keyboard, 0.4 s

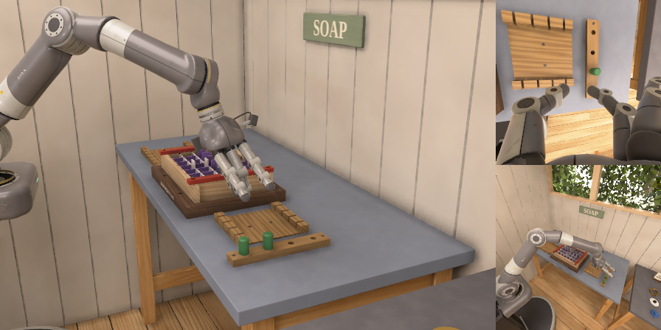R -24 434 1145, 33 94 -11, 34 -23 -91, 32, tips 0 -29 176, 30 122 159, 0 27 178, -30 125 157. Base. Camera 575, 0 31 95, 100 2 0

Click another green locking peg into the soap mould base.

> d50 f67 s54 i4 q5 l9
